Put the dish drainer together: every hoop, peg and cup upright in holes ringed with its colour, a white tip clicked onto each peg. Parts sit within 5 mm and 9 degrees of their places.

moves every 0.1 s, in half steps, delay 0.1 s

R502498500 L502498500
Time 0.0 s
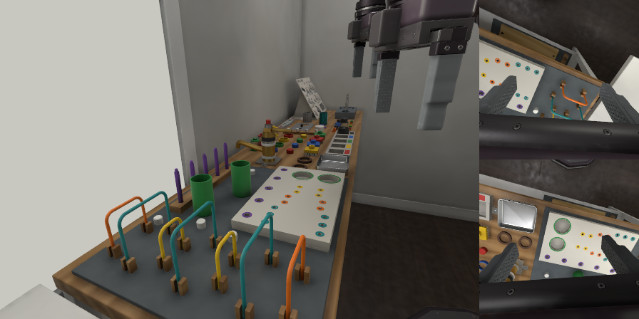C519 R576507409500600499489499401110e626427464 L551517330500600500489500401110e599430274

R500500502500490500500e501492492
R496504504500474500500e507482487
R493506507500460500500
R491506507500448500500
R489508509500444500500e497494490
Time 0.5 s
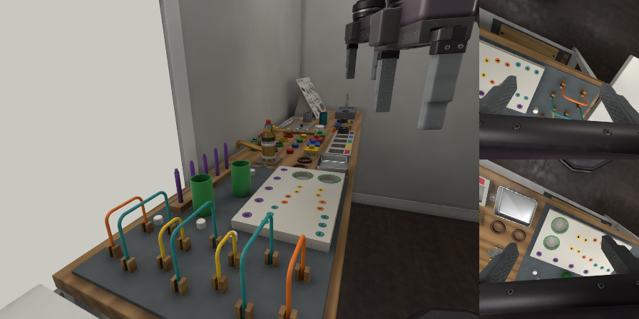C519 R575508410501600499512499401110e627425463 L551516330500600500489500401110e599430274

R489508509500444502500e499492490
R489506509500444502500e497494492
R489508509500444500500e495496490
R489508509500442500500e489504495
R489508509500442500500
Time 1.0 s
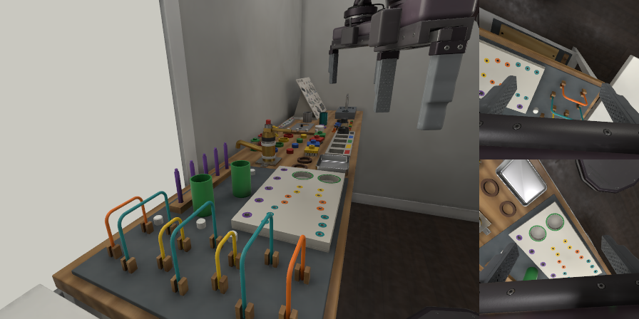C519 R571510413500600499562499421110e627423461 L551516330500600500489500401110e599430274

R489508509500444500500
R489508509502444502500
R489506509500444502500
R491506509500444500500
R491506509500442500500
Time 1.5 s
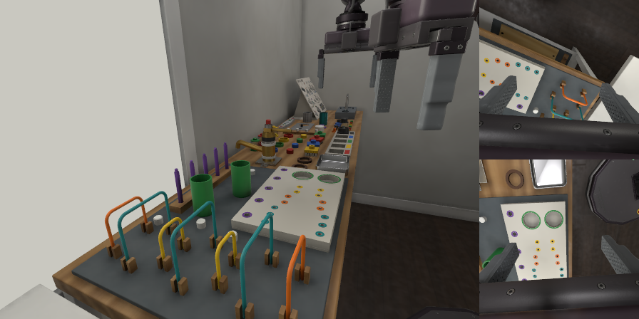C519 R567512416500600499594500465110e626424460 L551516330500600500489500401110e599430274

R489508509500442500500
R487508509500444500500e484514500
R489508509500444500500e484514500
R491508511502444500500e488508497
R489506509502444502500e486512500
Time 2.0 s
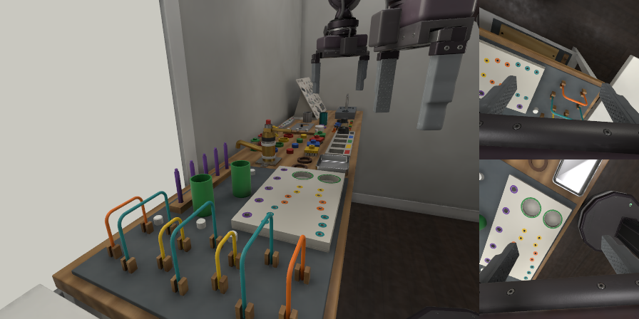C519 R563515418500600500598500519110e624425460 L551516330500600500489500401110e599430274

R491506507500448500500e486512500
R493506507500456500500e491504495
R494502505500470500500e493498493
R500500502
hold
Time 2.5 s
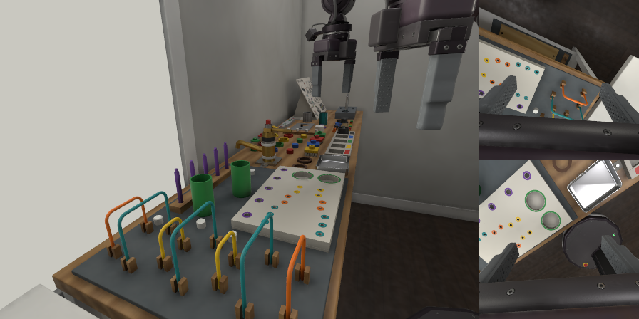C519 R560517420500600500583500555110e622426459 L551516330500600500489500401110e599430274

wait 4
R504498500
hold
R504498500
hold
hold
B501501499
B505504496
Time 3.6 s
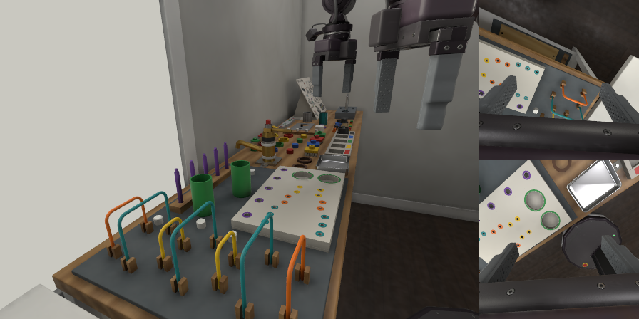C519 R561517420500600500583500555110e622426460 L551516330500600500489500401110e599430274

B512510489
B521516481
B529522474
R495500495 B536527468
L499502496 B541531464
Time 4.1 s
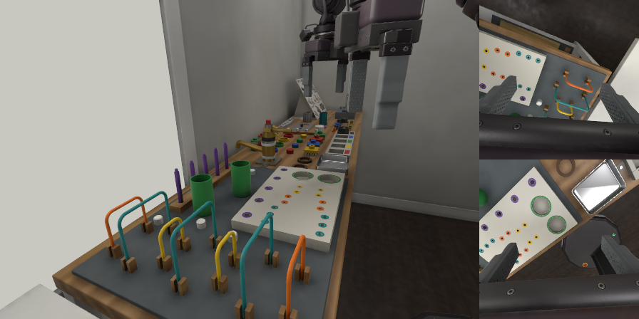C519 R554517421500600500587500549110e618426457 L538516332500600500482500402110e585430273

B545534461
B546535459
B546534458
B545533459
B543532462
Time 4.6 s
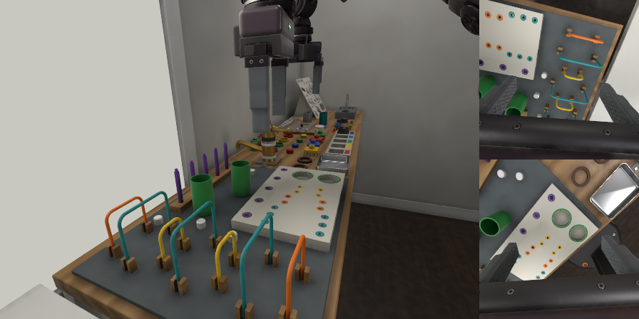C519 R537516424500600500594500535110e607426450 L507517338500600500467500406110e546430273

B539529466
B533525471
B526520476
B518514483
B509508491
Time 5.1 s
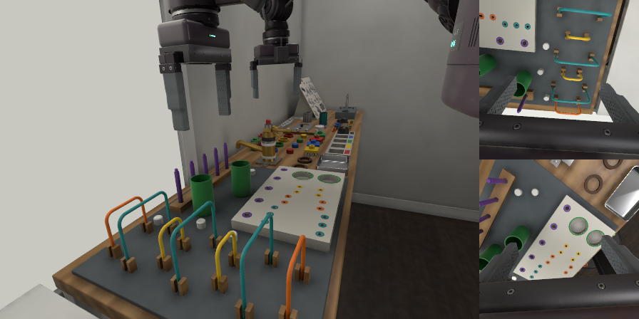C519 R524517428501600500597499524110e597426446 L485517346501600500456500410110e514430277

hold
hold
hold
hold
hold
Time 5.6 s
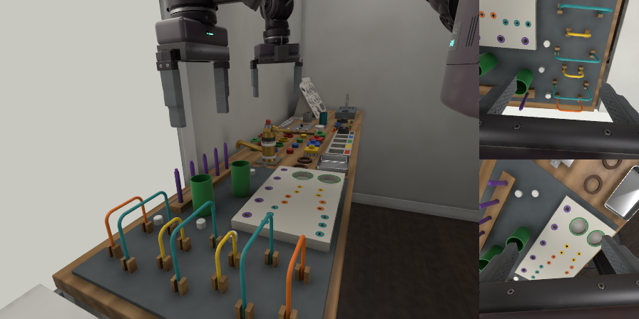C519 R525516429500600500597500523110e596426445 L485516347500600500456500410110e510430278

hold
hold
hold
R495510489500502500462 L509504491500516500500
R480526478500504500500 L512510483500534500460
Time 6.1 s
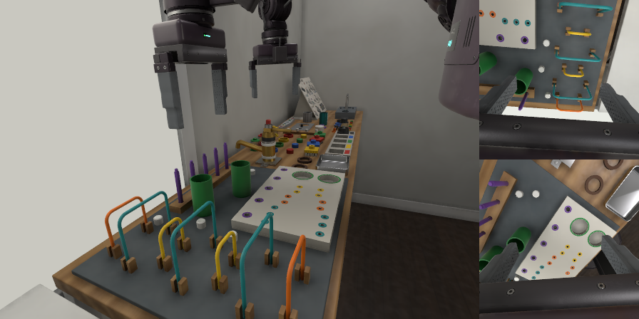C519 R524517429500600500597500523110e595426445 L484517347500600500454500411110e510430278

R465542466500506500500 L511516477500546500460
R455554453500508500500e433542491 L513518471500552500460
R449564447501508502500e424550486 L516518470500556500500e507498479
R449566445501510502500 L516518470500558500460e506498481
R448566443499510503500 L517518472500558500460e506500481
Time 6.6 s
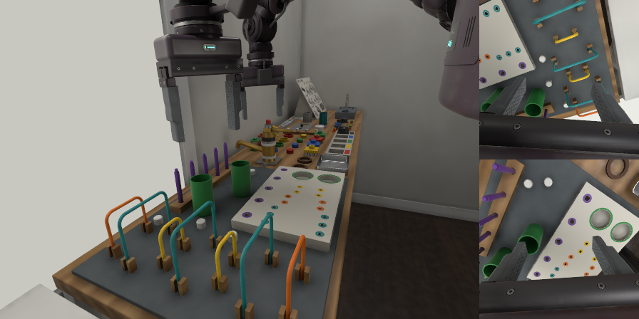C519 R512531418501600500599499516079e581434442 L488522340500600500418500442079e511431272

R449568445499510503500 L517518472500558500460e504506480
R451568450501508502500 L517516472500558500460e497520475
R459564458501508502500 L516516474500558500468e494522474
R475554472 L517520472500558500500e500514478
R488538486498502501500 L518522473500556500500e503510479
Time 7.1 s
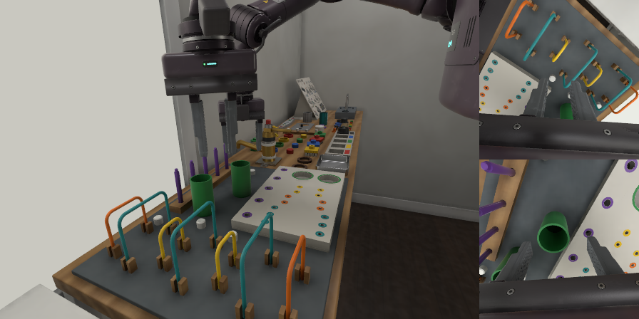C519 R499550404500600501600500508072e563446431 L492527332500600500400500495025e512434265

R498518496 L519522475501556502500e497524479
L519526475498556501500e492528479
L514530480498542501500
L507530488500526500500
L504518494500514500500e492516497
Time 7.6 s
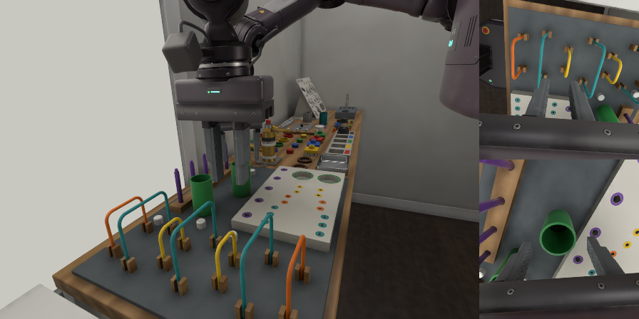C519 R498554403500600500600500507072e560450430 L495535326500600500408500540026e512439258

L504504498
hold
hold
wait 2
L505498502
R504500503
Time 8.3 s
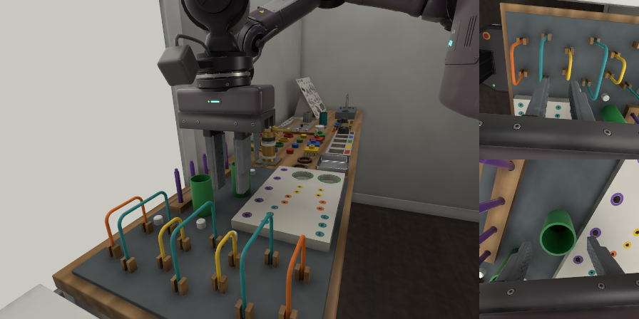C519 R498554403500600500600500507072e560450430 L495536325500600500410500544026e512441257

hold
hold
R503498501
R503500501
R503508501
R503518501
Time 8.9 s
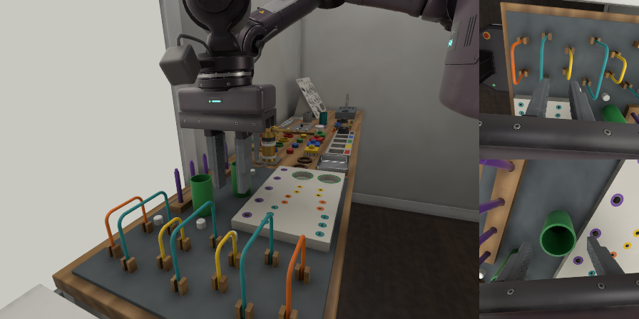C519 R498554404500600500600500507072e560450430 L496536325500600500410500544026e511441257

R501524502
R501528502500500500476
R503526501
R503520501
R503512501
